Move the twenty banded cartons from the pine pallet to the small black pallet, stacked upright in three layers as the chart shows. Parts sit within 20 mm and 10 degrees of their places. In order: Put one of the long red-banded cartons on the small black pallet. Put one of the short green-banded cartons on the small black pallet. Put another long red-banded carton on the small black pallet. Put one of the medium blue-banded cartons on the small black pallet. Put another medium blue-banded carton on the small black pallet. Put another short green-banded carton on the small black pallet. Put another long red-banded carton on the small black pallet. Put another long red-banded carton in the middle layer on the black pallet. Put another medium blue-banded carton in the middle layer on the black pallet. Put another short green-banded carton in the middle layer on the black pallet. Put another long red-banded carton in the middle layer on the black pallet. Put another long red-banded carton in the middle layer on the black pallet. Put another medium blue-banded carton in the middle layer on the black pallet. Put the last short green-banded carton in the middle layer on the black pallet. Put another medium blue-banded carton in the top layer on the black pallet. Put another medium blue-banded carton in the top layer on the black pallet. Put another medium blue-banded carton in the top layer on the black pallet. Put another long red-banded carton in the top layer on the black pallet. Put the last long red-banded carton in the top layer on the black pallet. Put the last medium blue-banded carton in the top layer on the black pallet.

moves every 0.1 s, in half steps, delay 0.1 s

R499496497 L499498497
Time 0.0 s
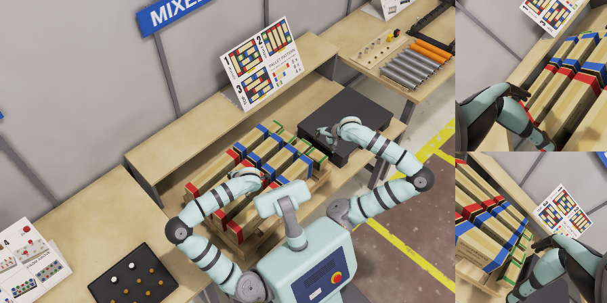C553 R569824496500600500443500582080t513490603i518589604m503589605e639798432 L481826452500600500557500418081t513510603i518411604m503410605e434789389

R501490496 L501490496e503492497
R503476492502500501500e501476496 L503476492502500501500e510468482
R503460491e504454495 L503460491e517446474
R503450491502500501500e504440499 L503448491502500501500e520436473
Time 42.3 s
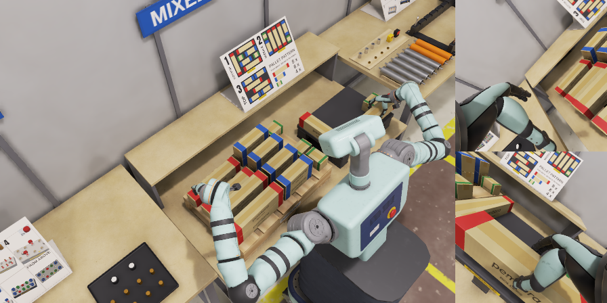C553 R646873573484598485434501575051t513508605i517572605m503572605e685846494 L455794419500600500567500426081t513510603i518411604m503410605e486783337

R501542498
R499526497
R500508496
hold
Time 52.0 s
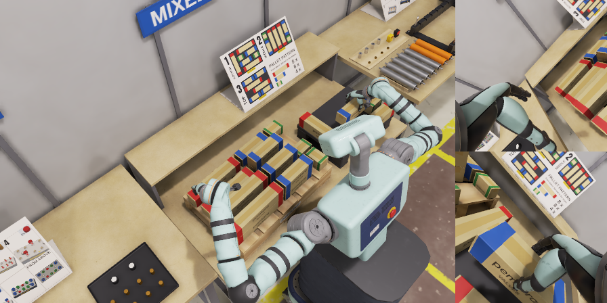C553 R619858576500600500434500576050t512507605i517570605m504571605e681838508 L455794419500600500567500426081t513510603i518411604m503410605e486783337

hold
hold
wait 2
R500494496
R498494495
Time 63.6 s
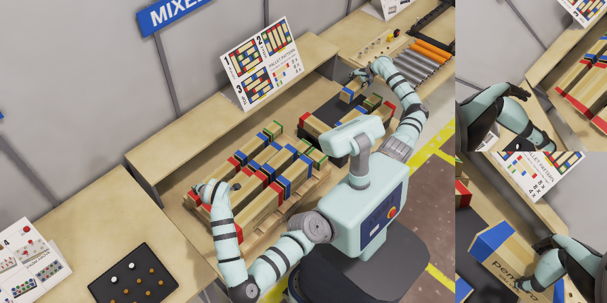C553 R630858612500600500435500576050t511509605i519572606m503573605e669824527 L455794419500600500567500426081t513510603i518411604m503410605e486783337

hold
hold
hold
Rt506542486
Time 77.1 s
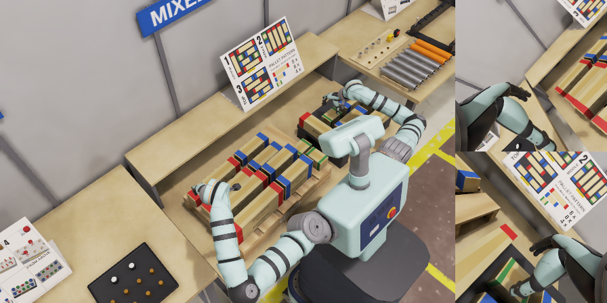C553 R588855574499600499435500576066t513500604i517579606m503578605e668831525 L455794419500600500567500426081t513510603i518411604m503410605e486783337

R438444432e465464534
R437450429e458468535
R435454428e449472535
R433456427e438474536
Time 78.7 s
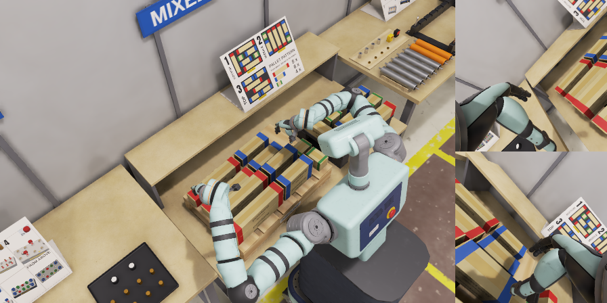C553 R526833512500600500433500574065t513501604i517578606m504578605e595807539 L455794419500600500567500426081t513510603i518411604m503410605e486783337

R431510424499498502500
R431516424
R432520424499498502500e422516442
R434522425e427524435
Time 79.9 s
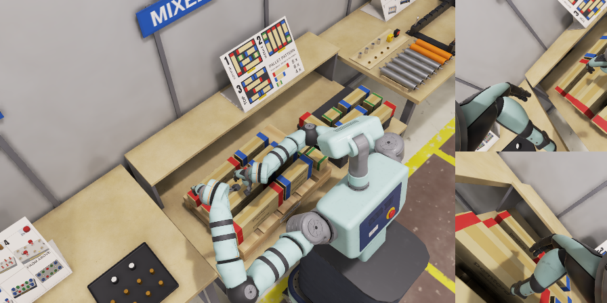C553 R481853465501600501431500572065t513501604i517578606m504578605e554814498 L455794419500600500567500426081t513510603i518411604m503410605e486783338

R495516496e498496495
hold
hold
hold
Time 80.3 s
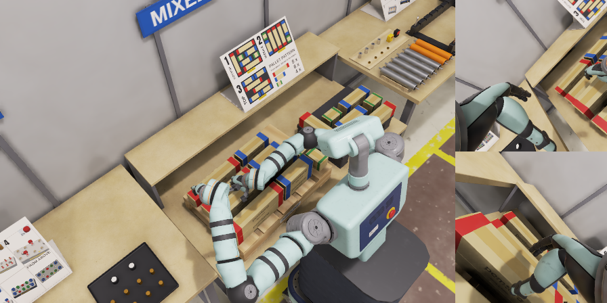C553 R480855465500600500431500572065t513501604i517578606m504578605e554813497 L455794419500600500567500426081t513510603i518411604m503410605e486783337

hold
hold
R506498501
hold
R504496502
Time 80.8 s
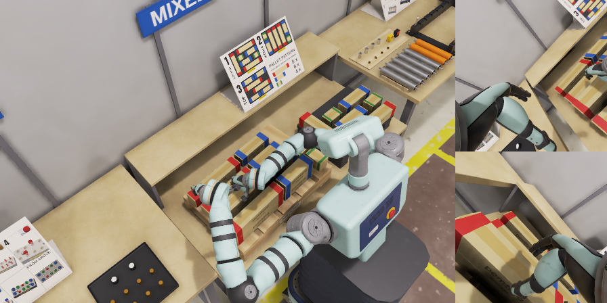C553 R480855465500600500431500572065t513501604i517578606m504578605e554814498 L455794419500600500567500426081t513510603i518411604m503410605e486783337

hold
hold
R503506499t500497501i500503500m500503500
R504516497t500495501i500504500m500504500
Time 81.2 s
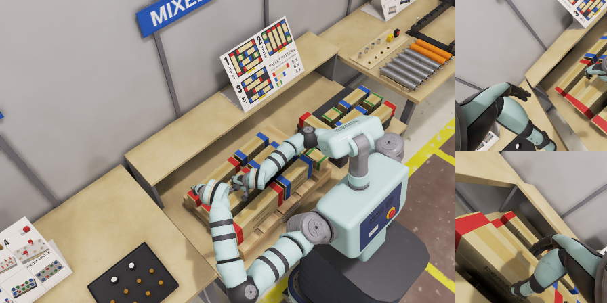C553 R480857465500600500431500572068t513499605i517580606m504580606e554814497 L455794419500600500567500426081t513510603i518411604m503410605e486783337

R504526497t500496500e500506496
R503534499e499496497
R503530499e498494499
R503518499e499498497
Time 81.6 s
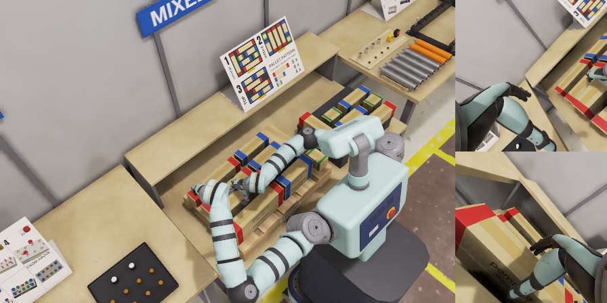C553 R480863465500600500431500572073t513496605i517582606m503582605e554814497 L455794419500600500567500426081t513510603i518411604m503410605e486783337

R502506501e501500498
Re501500498
R504498500
hold
Rt500503500i500499500m500498500
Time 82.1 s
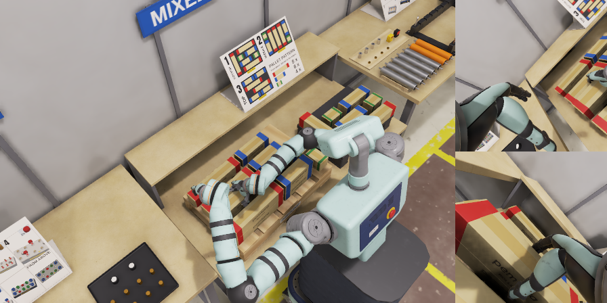C553 R480864465500600500431500572073t513496605i517582606m503582605e554814497 L455794419500600500567500426081t513510603i518411604m503410605e486783337

Rt500508500i500493500m500492500
Rt500512500i500490500m500488500
Rt500511500i500490500m500488500
Rt500511500i500491500m500495500
Rt500501500i500502500m500500499
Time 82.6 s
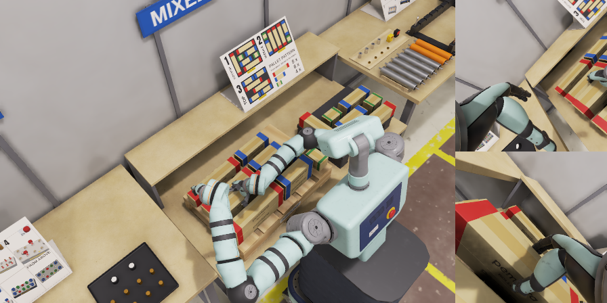C553 R480865465500600500431500572054t513506605i517573606m503573606e554814497 L455794419500600500567500426081t513510603i518411604m503410605e486783337

Rt501516499i500493500m500495499
Rt502532494i500481498m500489498
R503494499t503543487i500472495m500484497
R502480501m500484497
R502460501t504542486i499471494m500481496
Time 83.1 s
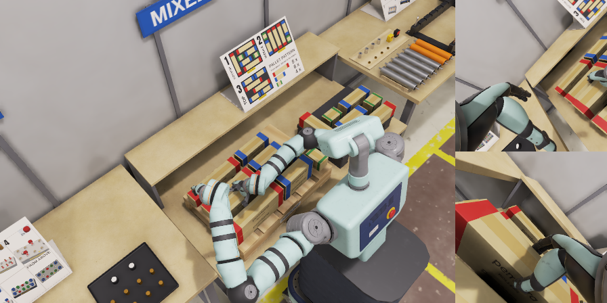C553 R480864465500600500431500572051t513509605i518573606m503573605e554813497 L455794419500600500567500426081t513510603i518411604m503410605e486783337

R504430500
R504406500
R509404504
R517416515
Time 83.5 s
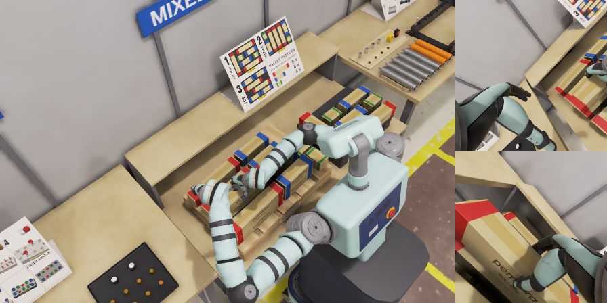C553 R480849465500600500431500572051t513509605i517572606m503573605e553804499 L455794419500600500567500426081t513510603i518411604m503410605e486783337

R535440542
R554464567
R565482581
R570492585
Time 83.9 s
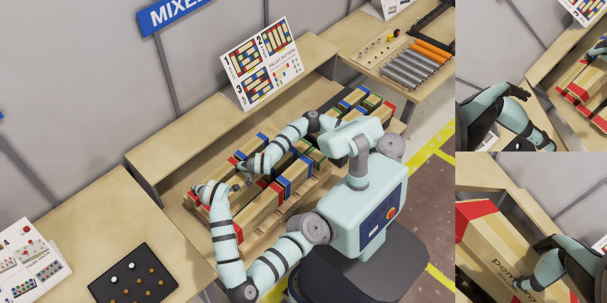C553 R491838478499600500431499572051t514509605i517572606m503573605e562799514 L455794419500600500567500426081t513510603i518411604m503410605e486783337

R571498586
R571500586
R571500586499502497500
R570500584t502543485m501483496e585518564
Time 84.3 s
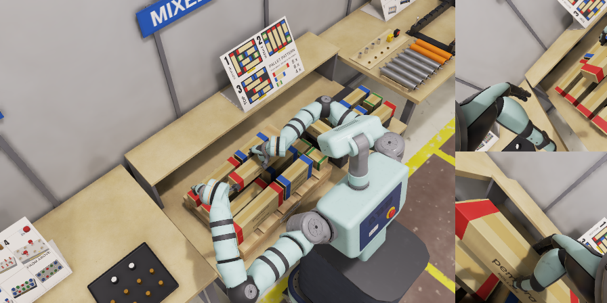C553 R504839494499600500431499572051t514508605i517572606m503572605e579800530 L455794419500600500567500426081t513510603i518411604m503410605e486783337

R572500584
R571500586
R570498585501502498500
R570498585
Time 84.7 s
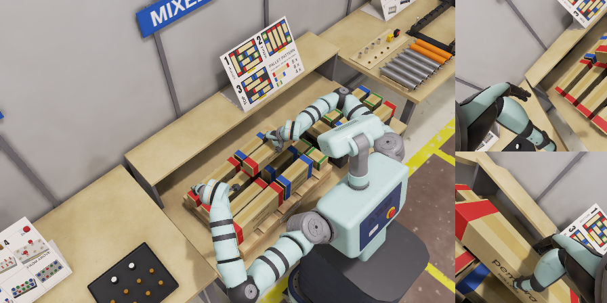C553 R522839515500600499432500573051t513509605i517572606m503573605e600803541 L455794419500600500567500426081t513510603i518411604m503410605e486783337

R571500586
R571500586e601518516
R570500585500502500500
R570500584
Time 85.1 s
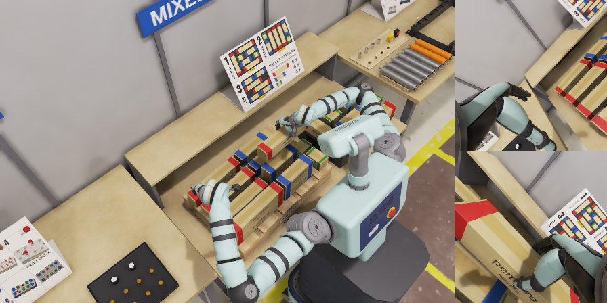C553 R537840534500600499432500573051t513509605i517572606m503573605e623806545 L455794419500600500567500426081t513510603i518411604m503410605e486783337

R569498583501502498500
R568498584
R569498583
R569498583502502501500
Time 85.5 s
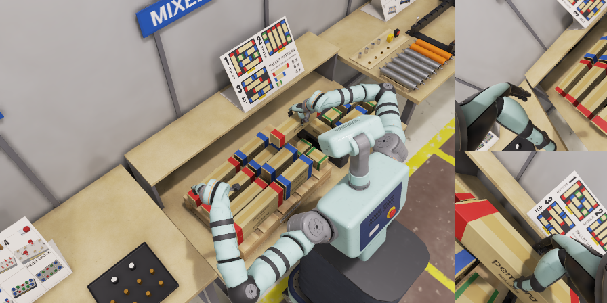C553 R553841553500600499432501574051t513509605i517572606m503573605e643804542 L455794419500600500567500426081t513510603i518411604m503410605e486783337

R569498583502504501500
R569498583
R569498583
R569498583
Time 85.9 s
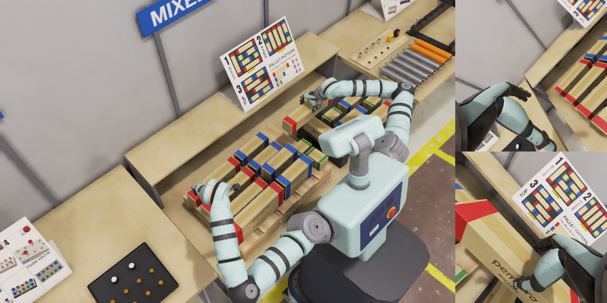C553 R566842569500600500433500575051t513509605i517572606m503573605e657800537 L455794419500600500567500426081t513510603i518411604m503410605e486783337

R569498583500502500500
R569498583
R567496582
R567496582
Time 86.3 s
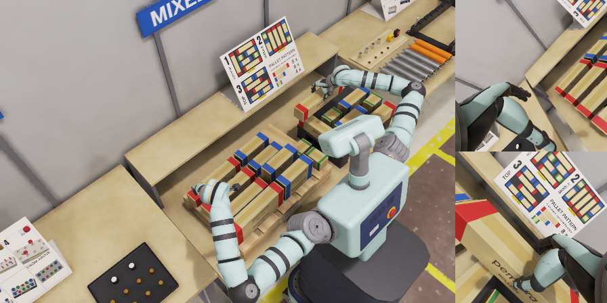C553 R583843590499600499434501575051t512509605i517572606m503573605e662798534 L455794419500600500567500426081t513510603i518411604m503410605e486783337

R569498583503502499500
R567502582
R565510581
R561522575
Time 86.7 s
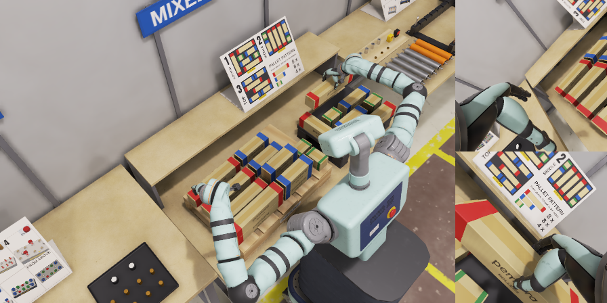C553 R597844606499600499434500576051t512509605i517572606m503573605e661801535 L455794419500600500567500426081t513510603i518411604m503410605e486783337

R548536557
R532546538
R517542520
R505532504
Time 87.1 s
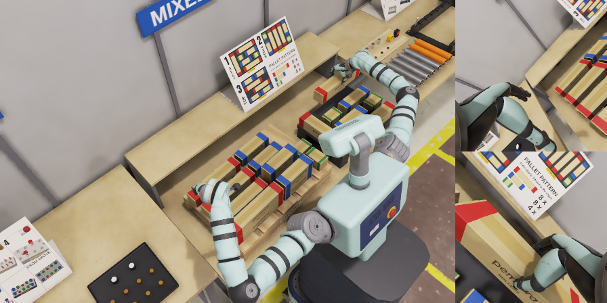C553 R607855619500600499435500576051t512509605i517572606m503573605e657809537 L455794420500600500567500426081t513510603i518411604m503410605e486783337

R499514497
R500500496
R500494496
hold
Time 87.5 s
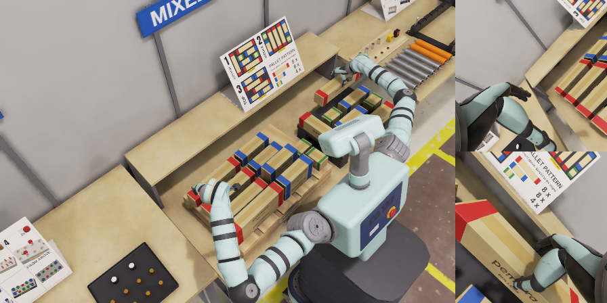C553 R607858619500600500435500576051t512509605i517572606m503573605e657810537 L455794419500600500567500426081t513510603i518411604m503410605e486783337

hold
hold
R498492495
R496492494
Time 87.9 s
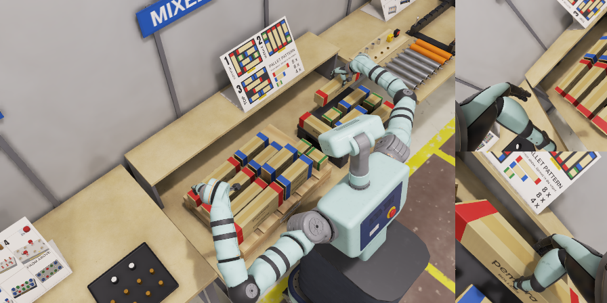C553 R607858619500600500435500576051t512509605i517572606m503573605e657810537 L455794420500600500567500426081t513510603i518411604m503410605e486783337

R498492495
hold
hold
R502506496
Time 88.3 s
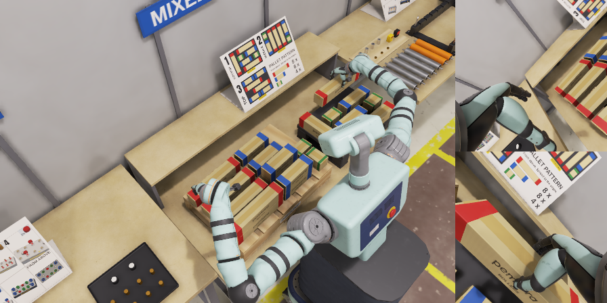C553 R607858618500600500435500576051t512509605i517572606m503573605e657810537 L455794419500600500567500426081t513510603i518411604m503410605e486783337

R502524496
R501544498500502500500
R501560498
R499566497
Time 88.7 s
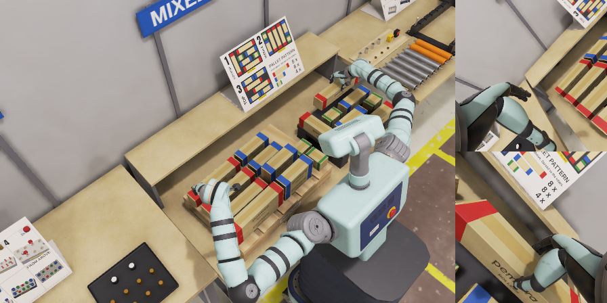C553 R607868618500600500435500576051t512508605i517572606m503573605e655815537 L455794419500600500567500426081t513510603i518411604m503410605e486783337

R500560496
R502542496
R500524496
R500508496
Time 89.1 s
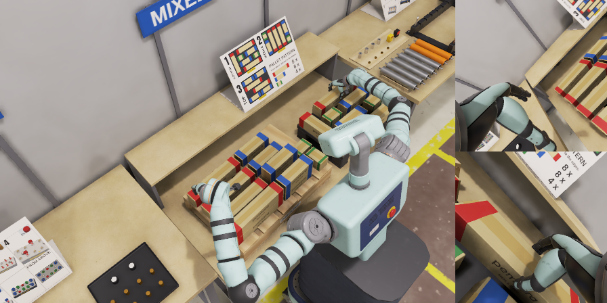C553 R607880618500600500435500576051t512508605i517572606m503573605e653821536 L455794420500600500567500426081t513510603i518411604m503410605e486783337

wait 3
R501496498t503533492i500478497m501487498
Rt501512499i500493500m500495500
R501494498t500499500i500501500m500501500
R501492498t500499500i500501500m500501500
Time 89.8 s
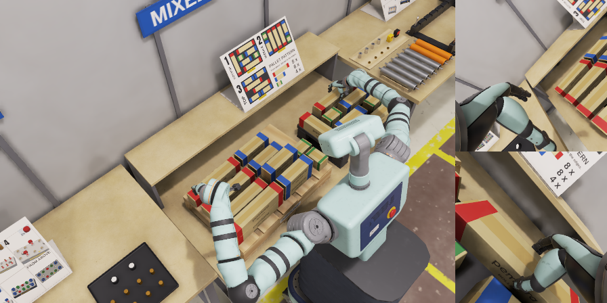C553 R607880618500600500435500576053t512507605i518573606m504573606e653822536 L455794419500600500567500426081t513510603i518411604m503410605e486783337

R501490498t500499500i500502500m500502500
R502488496t500499500i500502500m500502500
R500480496t500496499i500506500m500505500
R498470495t500491499i500509500m500508500
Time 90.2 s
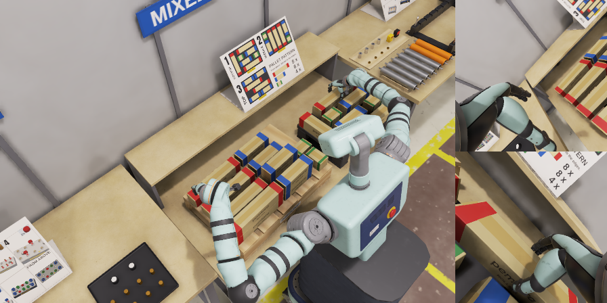C553 R607878618500600500435500576059t512504604i518576606m503576606e654820536 L455794419500600500567500426081t513510603i518411604m503410605e486783337

R487450485t500494500i500507500
R470436470t500497501i500502500m500502500
R453438450t500501501i500498500m500498500e521452497
R437448433i500496500m500496500
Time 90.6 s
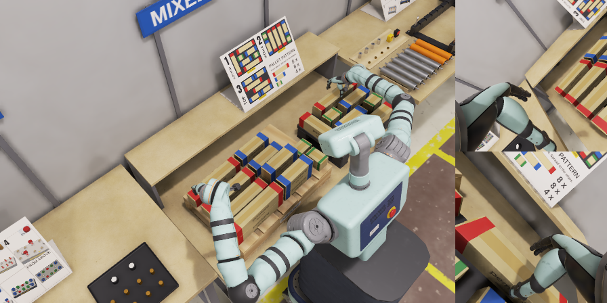C553 R600866612500600500435500576070t512498605i518582606m503581606e658812536 L455794419500600500567500426081t513510603i518411604m503410605e486783337

R428458425t500502500i500496500
R427464422497498501500
R430468421
R429470418
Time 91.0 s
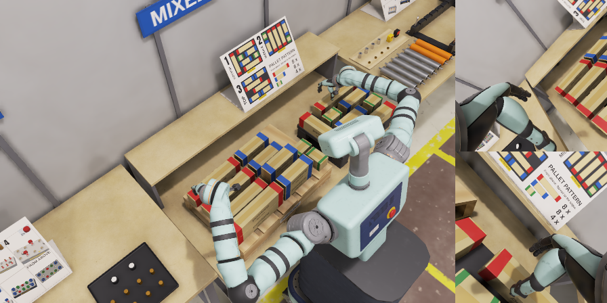C553 R584859596500600500435500576065t512500605i518578606m503579606e659806536 L455794419500600500567500426081t513510603i518411604m503410605e486783337

R429470418500498500500
R431470417
R432472416
R432474416497498501500
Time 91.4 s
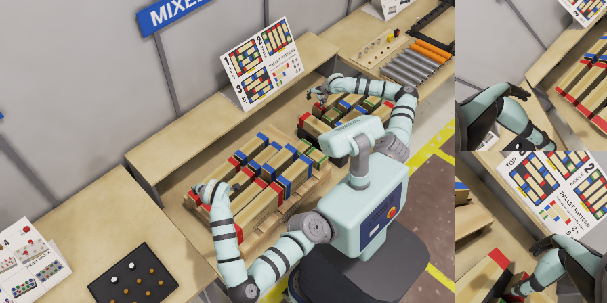C553 R570853580501600500435500576065t512500605i518578606m503578606e654806538 L455794419500600500567500426081t513510603i518411604m503410605e486783337

R435476415
R438478414500498500500
R439478412
R439478410499498502500
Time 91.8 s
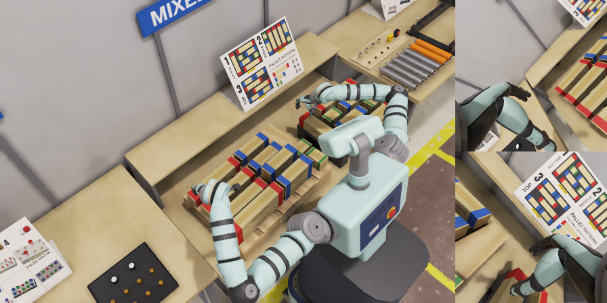C553 R555849562500600500434500575065t512500605i518578606m503578606e643808542 L455794419500600500567500426081t513510603i518411604m503410605e486783337

R440480408
R440482408
R443484407500498500500
R446486406
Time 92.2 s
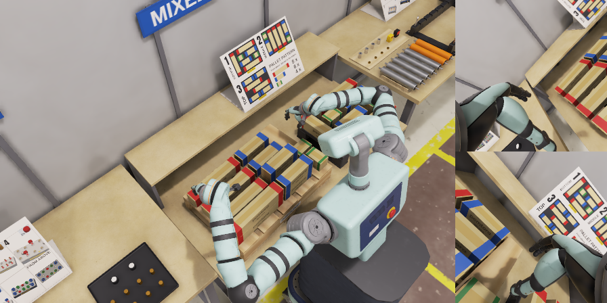C553 R540845542500600500433500574065t512500605i518578606m503578606e626809544 L455794419500600500567500426081t513510603i518411604m503410605e486783337

R448486406498498499500
R448488406
R449490404500498500500
R452490403499498502500
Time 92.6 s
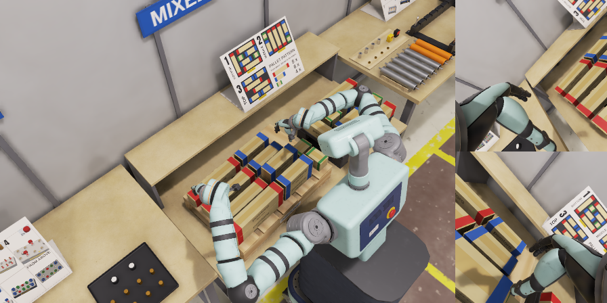C553 R526843518501600500432500573065t512500605i518578606m503578606e605806542 L455794419500600500567500426081t513510603i518411604m503410605e486783337

R455490402499498502500
R455492400
R455494400e410484451
R458496399e416488445
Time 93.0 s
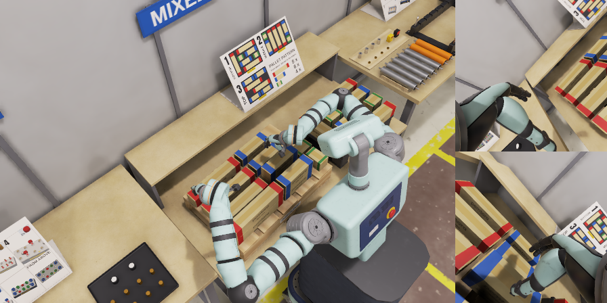C553 R516842499500600500432500573065t512500605i518578606m503578606e583801533 L455794419500600500567500426081t513510603i518411604m503410605e486783337

R460498400499498502500e419486438
R463498399e424486432
R465498398e430488425
R465500398499498502500e435492419
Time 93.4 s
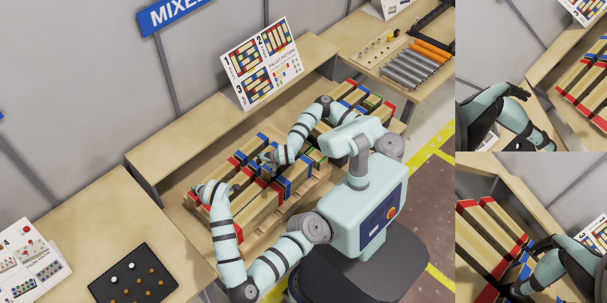C553 R506842477500600500431500573065t512500605i518578606m503578606e565797518 L455794419500600500567500426081t513510603i518411604m503410605e486783337

R467510399e443502416
R470518403e450512415
R476530417e463524426
R483540438e475534443
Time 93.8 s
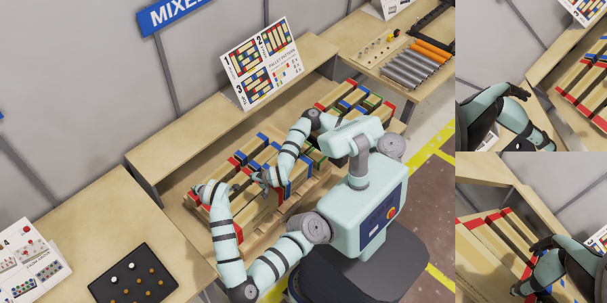C553 R497847453500600501431500572065t512500605i518578606m503578606e554798500 L455794419500600500567500426081t513510603i518411604m503410605e486783337

R491540464
R498536486
R502518496
hold
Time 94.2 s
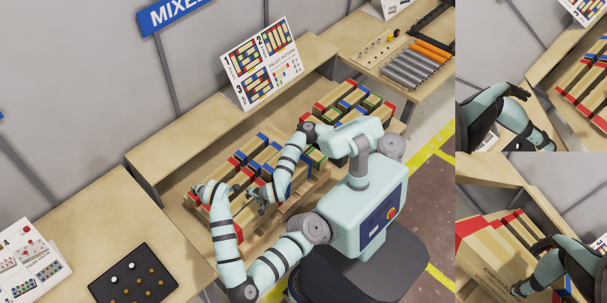C553 R496855448500600500431500572065t512500605i518578606m503578606e552803495 L455794419500600500567500426081t513510603i518411604m503410605e486783338

hold
hold
hold
R504498502
R505498504
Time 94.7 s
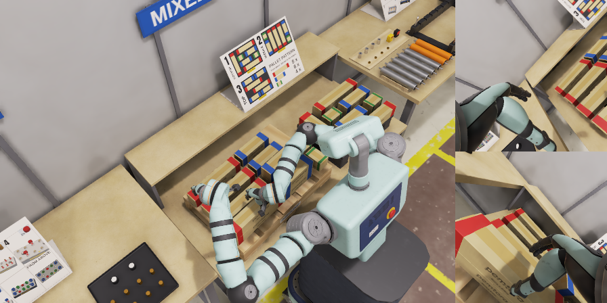C553 R496855448500600500431500572065t512500605i518578606m503578606e552804495 L455794419500600500567500426081t513510603i518411604m503410605e486783337

R506498505
hold
hold
R503498499t500498500i500502500m500502500
R502506496t500495500i500505500m500505500
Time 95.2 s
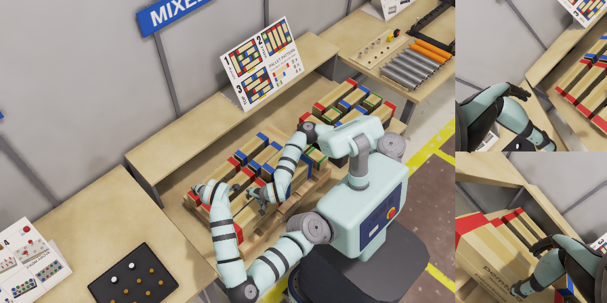C553 R496855449500600500431500572065t512500605i518578606m503578606e552804496 L455794419500600500567500426081t513510603i518411604m503410605e486783337

R502516496501500498500
R501526498e499510493
R503534499e497504492
R503530499e498500495
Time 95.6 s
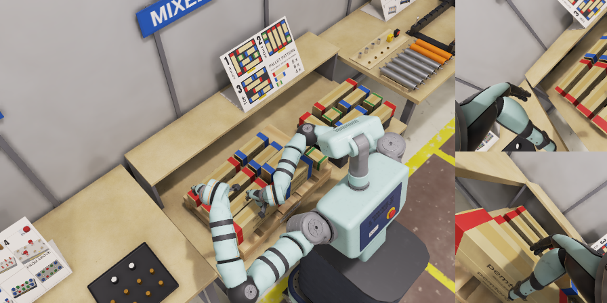C553 R496860449501600500431500572075t512495605i518583606m503583606e552805494 L455794419500600500567500426081t513510603i518411604m503410605e486783337

R503520499e498500495
R503508499e499500497
hold
hold
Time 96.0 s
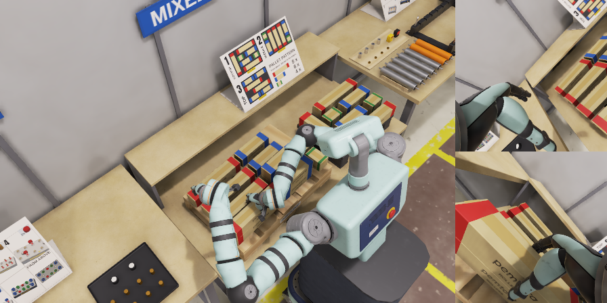C553 R496864448500600500431500572075t512495605i518583606m503583606e551805494 L455794419500600500567500426081t513510603i518411604m503410605e486783338

hold
Rt500505500i500496500m500495500
Rt500510500i500490500m500490500
Rt500510500i500490500m500489500
Rt500509499i500491499m500489499
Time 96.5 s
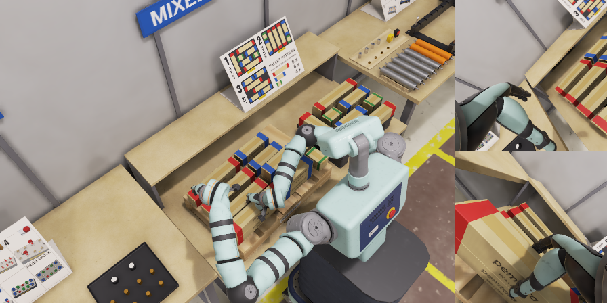C553 R496864448500600500431500572059t512504605i518575606m503575606e551805494 L455794419500600500567500426081t513510603i518411604m503410605e486783338

Rt500509500i500503500m500498500
Rt500499500i500501500
R504496500t501515499i500491500m500495499
Rt502531495i500478498m500488498
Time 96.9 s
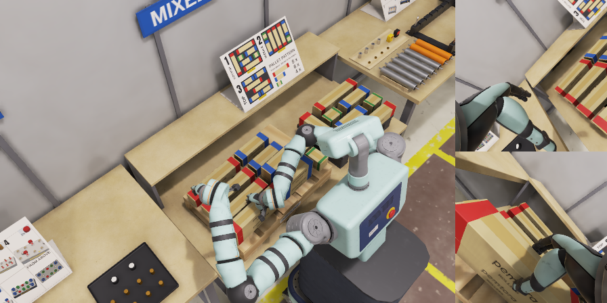C553 R496864448500600500431500572056t512506605i518575606m503574606e551805494 L455794419500600500567500426081t513510603i518411604m503410605e486783338

Rt504542488i499471495m500483497
Ri499473495m500484497
R503488499t504543486i499471494m500482496e499488497
R503472499e499464497
